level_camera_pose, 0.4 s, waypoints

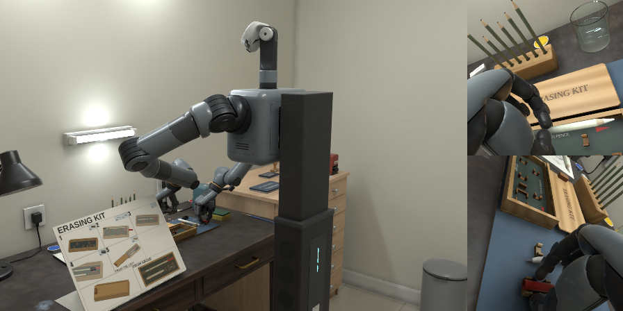R -128 668 1973, 0 100 -1, -90 -1 -44, 6, tips 17 31 123, 25 63 125, 6 44 75, -13 40 66. L -263 592 1807, 17 98 6, 94 -14 -31, 0, tips 17 -37 108, 24 -52 110, 6 -45 63, -14 -43 56. Base. Camera 696, 0 19 98, 100 0 0
R468667743500600499410499456006t500500500i500500500m500500500r500500500 L434648702517598506594486469000t500500500i500500500m500500500r500500500 B500500500

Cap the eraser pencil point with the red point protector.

R468667743500600499410499456000t500507500i500493500 L434648702517598506594485469000t508478488i499524474 B500500501
